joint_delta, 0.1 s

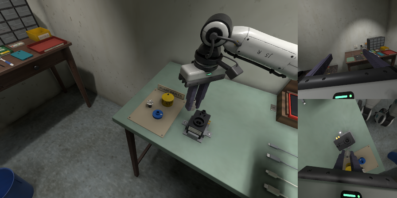R joints 78 49 -70 102 -96 102 -135, 464 -243 103, 0 0 -100, -12 99 0, 22. L joints 140 6 63 134 123 99 -113, 217 643 468, 76 65 -7, 65 -76 0, 128. Torso joints 297. Base. Head -12 45. Camera 150 -17 489, 69 -15 -71, -21 -98 0

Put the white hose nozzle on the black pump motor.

R494563507523509497373478 L499500500500500499501500 B500500500
